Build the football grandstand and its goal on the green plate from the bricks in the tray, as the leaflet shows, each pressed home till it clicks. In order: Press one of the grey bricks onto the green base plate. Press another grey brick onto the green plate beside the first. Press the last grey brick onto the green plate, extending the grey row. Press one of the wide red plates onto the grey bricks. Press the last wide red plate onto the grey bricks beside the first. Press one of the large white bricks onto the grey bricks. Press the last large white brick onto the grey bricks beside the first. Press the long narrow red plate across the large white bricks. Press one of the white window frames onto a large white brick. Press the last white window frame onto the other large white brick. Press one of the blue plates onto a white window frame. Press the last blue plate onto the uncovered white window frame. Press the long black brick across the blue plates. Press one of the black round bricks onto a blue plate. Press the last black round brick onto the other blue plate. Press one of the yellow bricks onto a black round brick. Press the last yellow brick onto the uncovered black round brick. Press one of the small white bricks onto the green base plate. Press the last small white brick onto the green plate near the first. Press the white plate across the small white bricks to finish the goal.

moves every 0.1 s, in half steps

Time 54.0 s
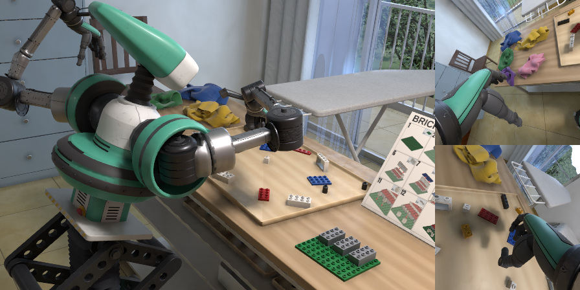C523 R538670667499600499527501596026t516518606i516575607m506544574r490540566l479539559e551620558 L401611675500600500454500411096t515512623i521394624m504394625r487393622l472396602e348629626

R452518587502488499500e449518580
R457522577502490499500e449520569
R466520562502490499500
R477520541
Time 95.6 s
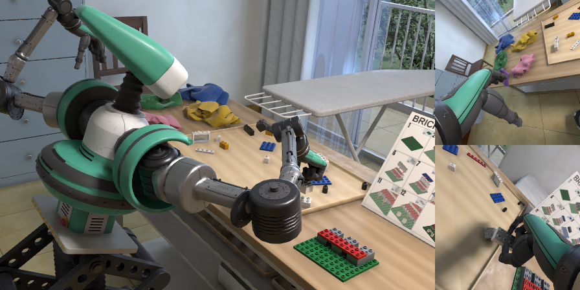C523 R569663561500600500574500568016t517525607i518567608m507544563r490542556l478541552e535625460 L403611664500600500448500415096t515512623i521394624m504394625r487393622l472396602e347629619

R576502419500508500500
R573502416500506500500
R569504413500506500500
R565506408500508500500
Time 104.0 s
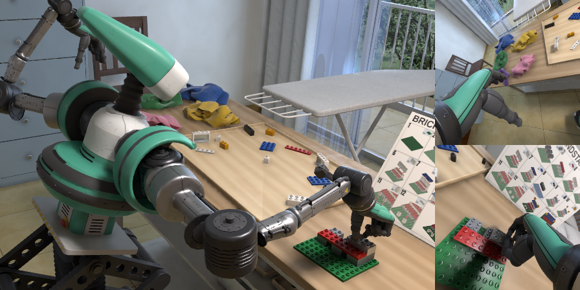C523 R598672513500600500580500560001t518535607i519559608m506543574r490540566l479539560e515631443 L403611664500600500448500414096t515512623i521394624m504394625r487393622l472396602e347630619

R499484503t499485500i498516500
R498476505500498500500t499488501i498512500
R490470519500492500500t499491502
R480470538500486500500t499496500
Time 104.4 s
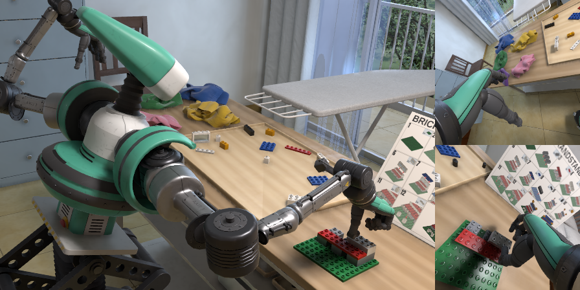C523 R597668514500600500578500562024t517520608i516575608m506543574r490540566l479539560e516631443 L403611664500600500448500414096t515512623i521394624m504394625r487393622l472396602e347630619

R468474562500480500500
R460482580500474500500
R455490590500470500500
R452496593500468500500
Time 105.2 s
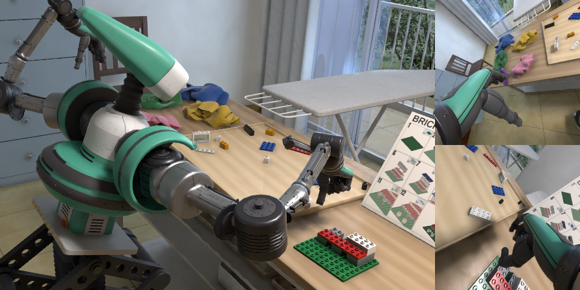C523 R580665550500600500547500588026t516519607i516575608m506543574r490540566l479539560e530629454 L403611664500600500448500414096t515512623i521394624m504394625r487393622l472396602e347630619

R455520590501470502500e545492549
R458526585502472499500
R465528569502476499500
R471532554500480500500
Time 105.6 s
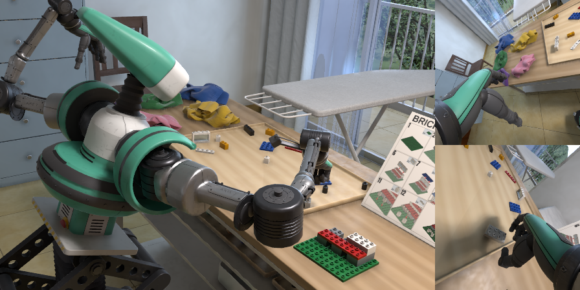C523 R571670567500600500528500596026t516519607i516575608m506543574r490540566l479539560e539628464 L403611664500600500448500414096t515512623i521394624m504394625r487393622l472396602e347630619

R483528534500488500500
R489522517502494499500
R496514506
hold
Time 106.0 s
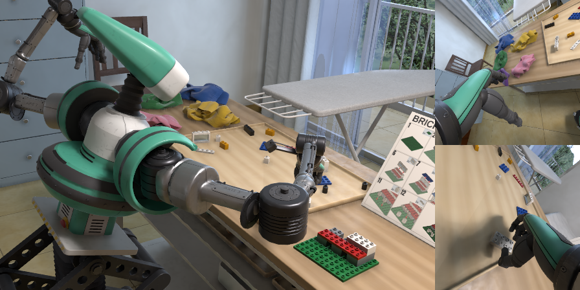C523 R569675572500600500522500597026t516519607i516575608m506543574r490540566l479539560e541629467 L403611664500600500448500415096t515512623i521394624m504394625r487393622l472396602e347630619

hold
hold
R497504497
R497510497501500502500
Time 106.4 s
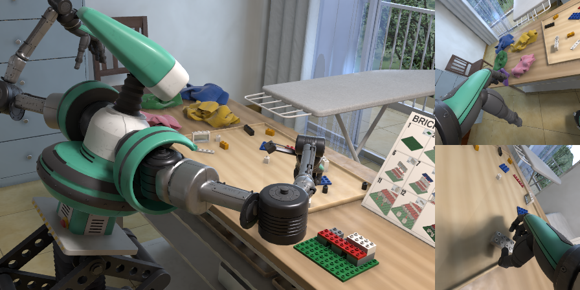C523 R568675572500600500522500597026t516519607i516575608m506543574r490540566l479539560e541629467 L403611664500600500448500414096t515512623i521394624m504394625r487393622l472396602e347630619

R497516497
R499518498
R500518500
R500516500
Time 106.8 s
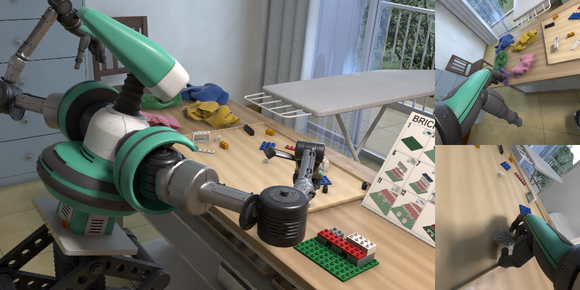C523 R568679572499600500522500597026t516519607i516575608m506543574r490540566l479539560e541630467 L403611664500600500448500414096t515512623i521394624m504394625r487393622l472396602e347630619

R500514500
R500510500
hold
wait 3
Rt500503500i500497500
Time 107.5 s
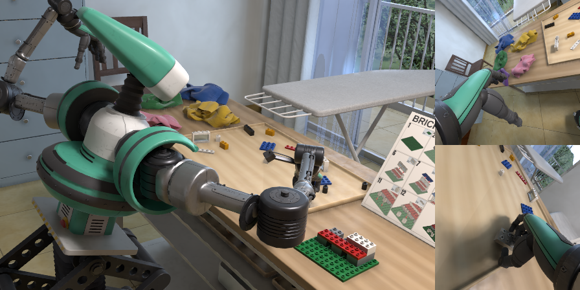C523 R568681572500600500522500597026t516519607i516575608m506543574r490540566l479539560e541631467 L403611664500600500448500414096t515512623i521394624m504394625r487393622l472396602e347630619

Rt501508500i501492500
Rt501512500i501488500
Ri501489500
Rt500501500i500500499
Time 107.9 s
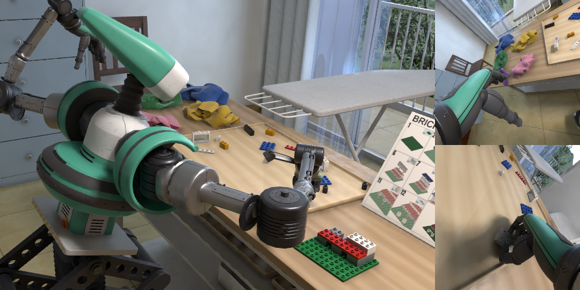C523 R568681572500600500522500597015t517526608i517568609m506543574r490540566l479539560e541631467 L403611664500600500448500414096t515512623i521394624m504394625r487393622l472396602e347630619

Rt500497498i501498497m500500499r500500499l500500499
Rt500500497i501495496m500500497r500500497l500500497
Rt500503498i501493498l501500497
Ri500495499m500500497r500500497
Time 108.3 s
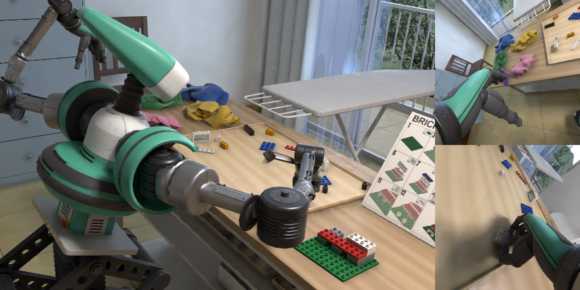C523 R568681572500600500522500597016t517524606i517567607m506543572r490540563l479539557e541631467 L403611664500600500448500414096t515512623i521394624m504394625r487393622l472396602e347630619

Rt501506499i501493499m500500497r500500497l501501498
Ri501492498m500500497l500500498
R500496500t500506498i501491497m500500497r500500497l500500498
R500492500m500500497r500500497l500500498
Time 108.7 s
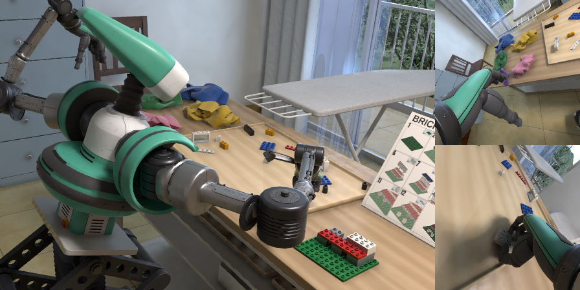C523 R568681572500600500522500597016t517524607i517567608m506543568r491540560l479540555e541631467 L403611664500600500448500414096t515512623i521394624m504394625r487393622l472396602e347630619

R500484500
R500478500m500500497r500501497l500501498
R499474498
R499472498
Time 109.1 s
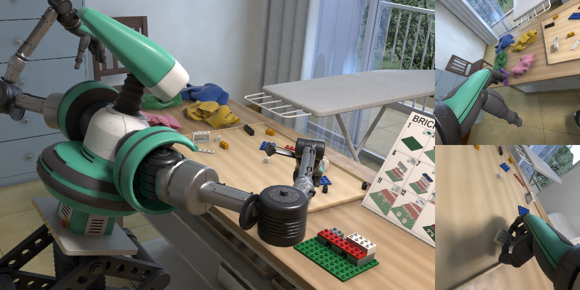C523 R568676572500600500522500597016t517525607i517567608m506543565r491541557l479541552e541630467 L403611664500600500448500414096t515512623i521394624m504394625r487393622l472396602e347630619

R500476500m500501498r499501499l500501499
R500482500
hold
Rr500502499
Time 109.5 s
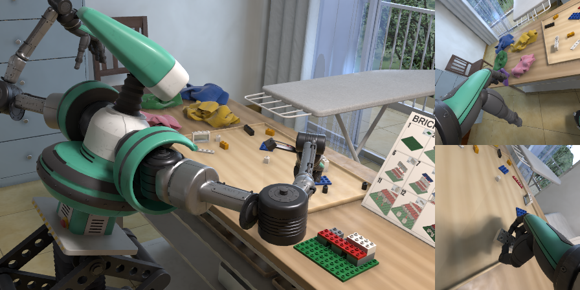C523 R568673572500600500522500597016t517525607i517567608m506544563r490543556l478542551e541629467 L403611664500600500448500414096t515512623i521394624m504394625r487393622l472396602e347630619

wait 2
R503486492500502500500
R511474483500508500500
R523468465500518500500
R534470450500526500500
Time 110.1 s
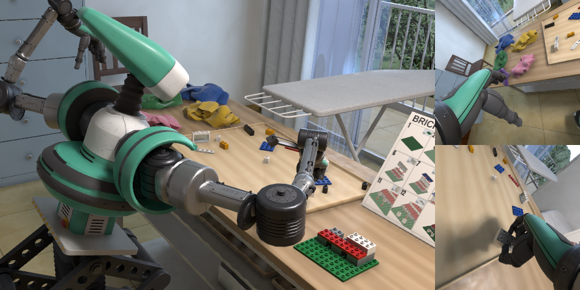C523 R570669568500600500528500596016t517525607i517567608m506544563r490543556l478542551e539629464 L403611664500600500448500414096t515512623i521394624m504394625r487393622l472396602e347630619

R543474439497530499500
R546478435497532499500
R545484433500534500500
R544488431500534500500
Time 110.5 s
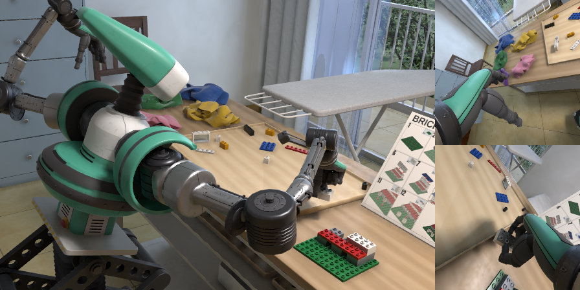C523 R580664555500600500550500587016t517525607i517567608m506544563r490543556l478542551e533629457 L403611664500600500448500414096t515512623i521394624m504394625r487393622l472396602e347630619

R539494429497532499500
R535496429497532499500
R524500429498532501500
R516504430500532500500
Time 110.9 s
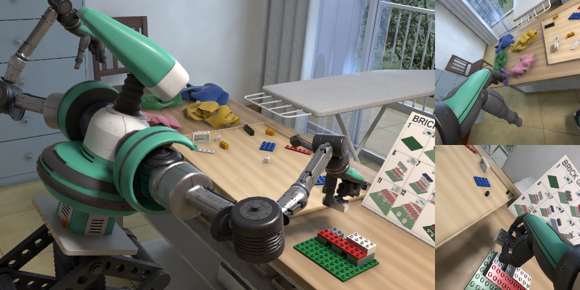C523 R587664540500600499569501573016t517525607i517567608m506544563r490543556l478542551e527630451 L403611664500600500448500414096t515512623i521394624m504394625r487393622l472396602e347630619

R508510437499526498500
R504516449499520498500
R500518468498512501500
R500516483498506501500
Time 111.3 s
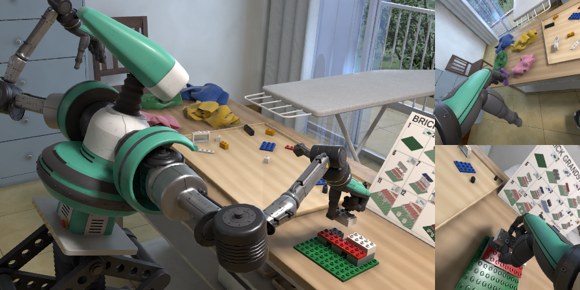C523 R588667529500600499579500561016t517525607i517567608m506544563r490543556l478542551e520630446 L403611664500600500448500414096t515512623i521394624m504394625r487393622l472396602e347630619

hold
R499504498
hold
hold
R498502501
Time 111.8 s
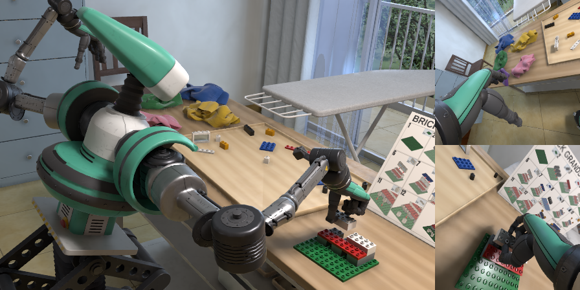C523 R588668528500600499579501561016t517525607i517567608m506544563r490543556l478542551e519630445 L403611664500600500448500414096t515512623i521394624m504394625r487393622l472396602e347630619

R498506501503502501500
R497512499
R499514498502500499500
R500516500
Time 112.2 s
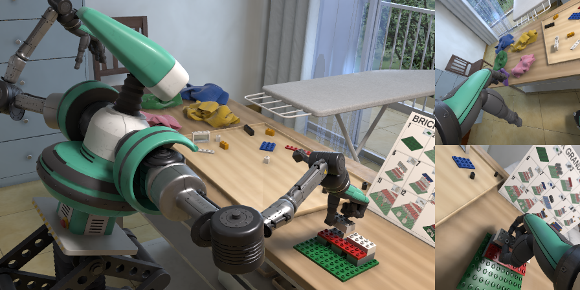C523 R587670528500600500580500560016t517525607i517567608m506544563r490543556l478542551e518630445 L403611664500600500448500414096t515512623i521394624m504394625r487393622l472396602e347630619

R500516500
R502514499
R501512497
R501510497
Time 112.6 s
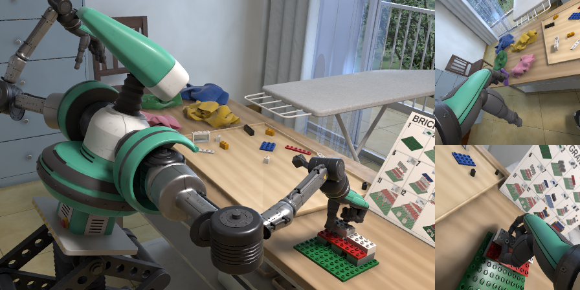C523 R588673528500600500580500560016t517525607i517567608m506544563r490543556l478542551e518630444 L403611664500600500448500414096t515512623i521394624m504394625r487393622l472396602e347630619

R500510500
R500508500
R500506500
hold
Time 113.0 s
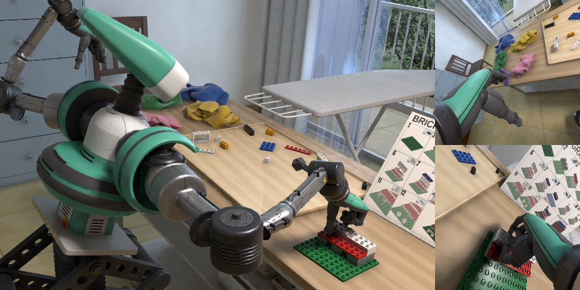C523 R588675528500600500580500560016t517525607i517567608m506544563r490543556l478542551e518631444 L403611664500600500448500414096t515512623i521394624m504394625r487393622l472396602e347630619

R500502500
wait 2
Rt500503499i501495498
Rt500500501i500499500
R500500500t500499500i500501500
Rt500498500i500502500
Rt500497500i500502500
Rt500497500i500503500
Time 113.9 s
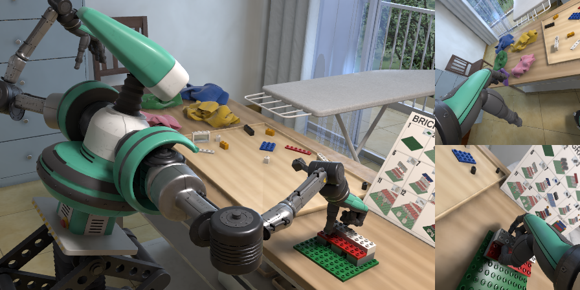C523 R588675528500600500580500560020t517522607i517569608m506544563r490543556l478542551e518631444 L403611664500600500448500414096t515512623i521394624m504394625r487393622l472396602e347630619

Rt499496500i499504500
Rt499499499m500499505r500498504l500499502
Ri500502499m500500506r500499503l501498506
Rm500501507r500498507l500499504
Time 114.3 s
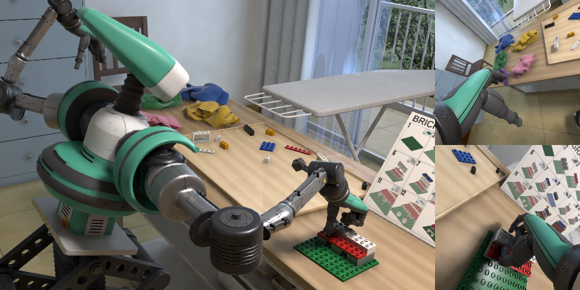C523 R588675528500600500580500560023t516520607i517573608m506544568r490542559l479540555e518631444 L403611664500600500448500414096t515512623i521394624m504394625r487393622l472396602e347630619

Rm500500506r500500504
R500498500m500499505r500500504l500500502
R500494500r500500502
R500488500r500500502
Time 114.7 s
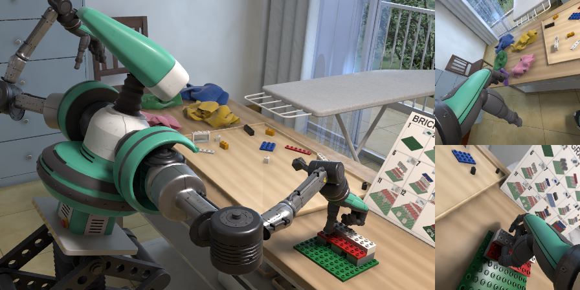C523 R588675528500600500580500560023t516520606i517573607m506543574r490541564l478540558e518630444 L403611664500600500448500414096t515512623i521394624m504394625r487393622l472396602e347630619

R500482500l500500502
R500480500r500499501
R500484500r500499501
Rr500499501l501499501
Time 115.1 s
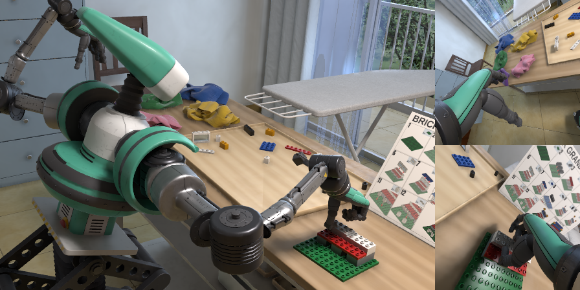C523 R588671528500600500580500560023t516520606i517573607m506543574r490540565l478540559e518630444 L403611664500600500448500414096t515512623i521394624m504394625r487393622l472396602e347630619

hold
hold
Rt501506500i500495500
Rt501511500i501489500
Rt501511500i501488500
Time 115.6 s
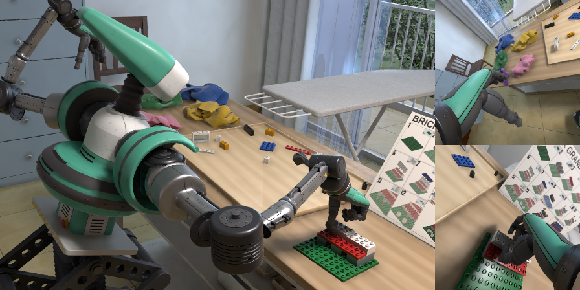C523 R588671528500600500580500560012t517528607i517566608m506543574r490540566l479539560e518630444 L403611664500600500448500414096t515512623i521394624m504394625r487393622l472396602e347630619

Rt500508500i501489500
Ri500495500
Rt500504500i500497500
Rt500500499i500498499
